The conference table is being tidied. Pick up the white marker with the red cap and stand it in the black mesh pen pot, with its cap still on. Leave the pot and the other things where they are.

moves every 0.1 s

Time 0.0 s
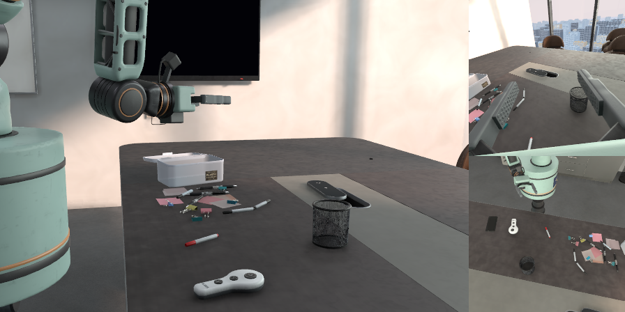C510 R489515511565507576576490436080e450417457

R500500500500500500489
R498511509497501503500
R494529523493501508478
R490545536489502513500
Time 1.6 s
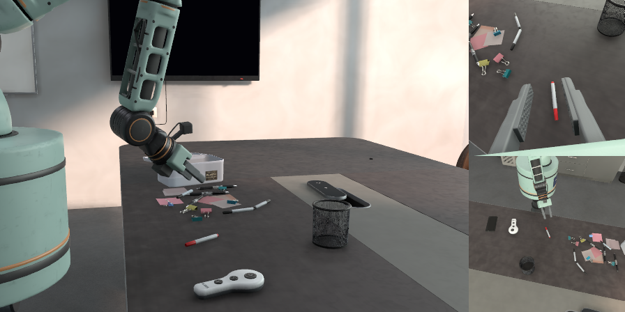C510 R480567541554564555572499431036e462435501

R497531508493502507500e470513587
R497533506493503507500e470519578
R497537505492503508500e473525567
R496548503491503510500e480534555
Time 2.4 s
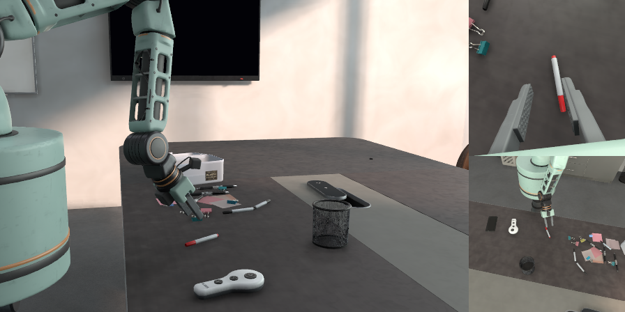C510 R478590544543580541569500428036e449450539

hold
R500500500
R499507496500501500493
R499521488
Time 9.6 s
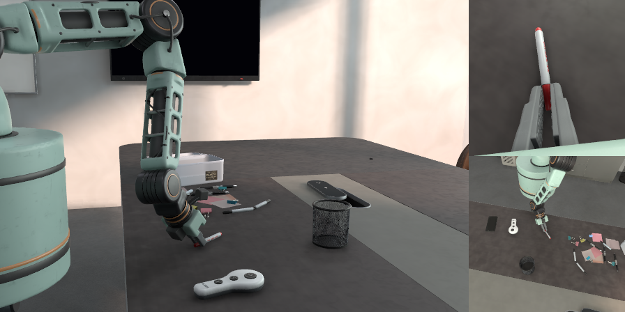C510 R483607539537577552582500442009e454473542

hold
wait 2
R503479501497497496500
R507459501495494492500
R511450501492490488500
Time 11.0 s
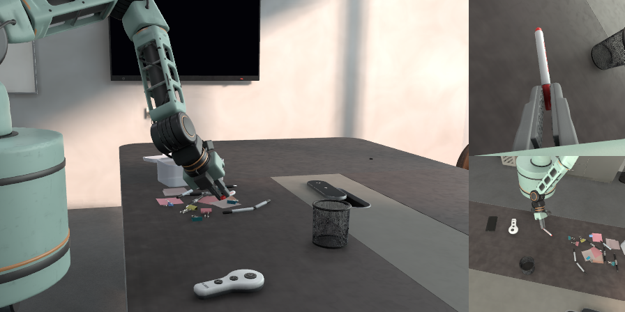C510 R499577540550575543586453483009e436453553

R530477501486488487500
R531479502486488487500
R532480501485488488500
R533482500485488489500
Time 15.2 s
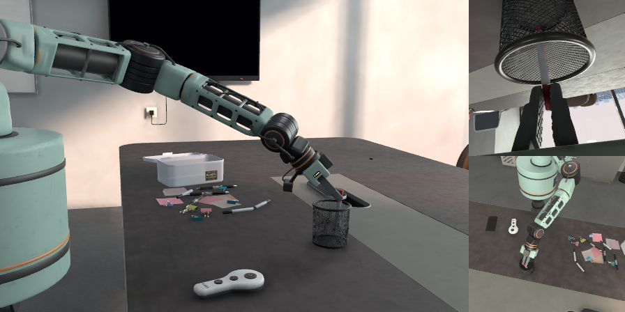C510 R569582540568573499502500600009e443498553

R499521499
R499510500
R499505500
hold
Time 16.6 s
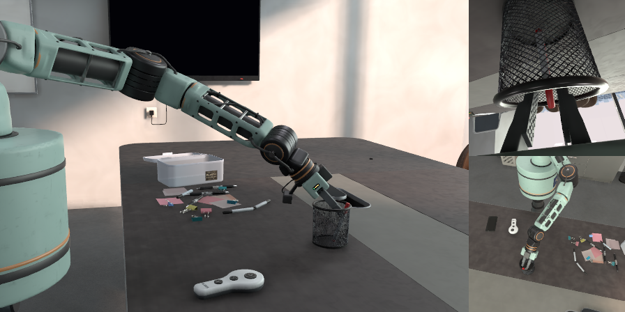C510 R569587540568573499501500600022e443502552

R485477500
R477464500
R472455500500500500528e471469525
R469449500e468465525
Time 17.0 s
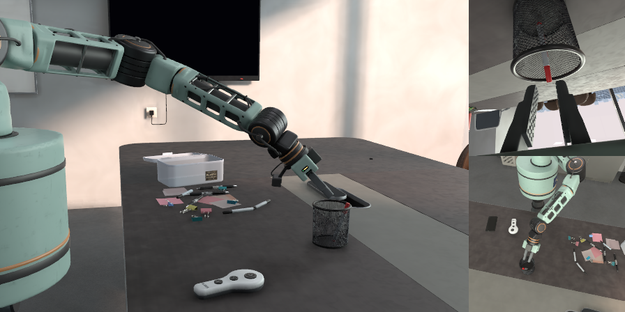C510 R561574540568573499501500600022e437494559

R468447500500501500540
R470450500500501500540
R474457500500501500540
R483473500500500501522
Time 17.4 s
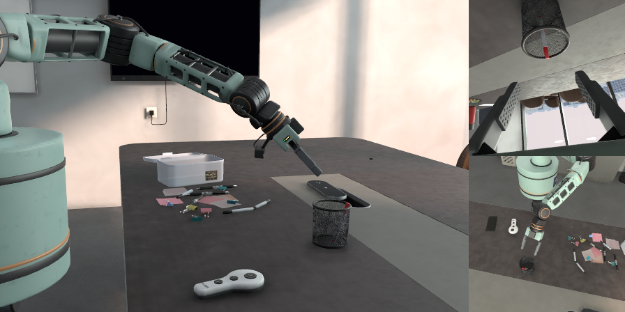C510 R550557540569573499502500600077e426481566

R492487500
R499497499
hold
hold
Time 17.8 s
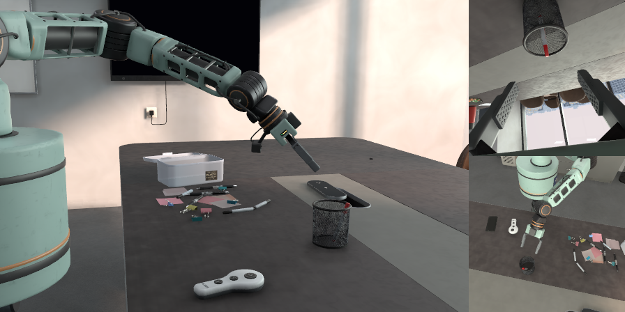C510 R549556540568573499502500600080e424478567

hold
hold
hold
hold
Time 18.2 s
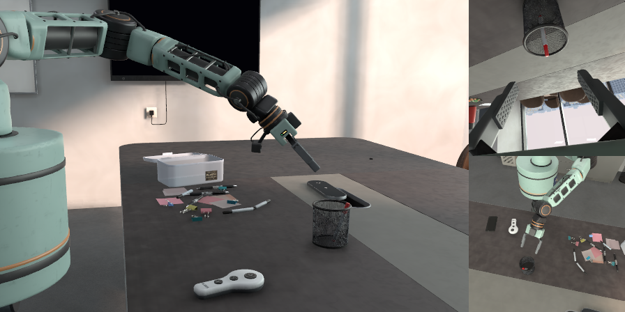C510 R549556540568573499502500600080e424478567

hold
hold
hold
hold
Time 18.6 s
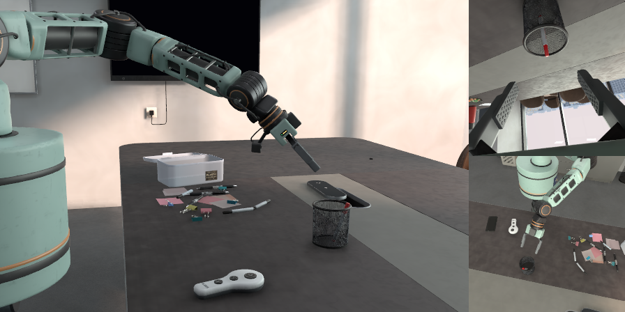C510 R549556540568573499502500600080e424478567

done
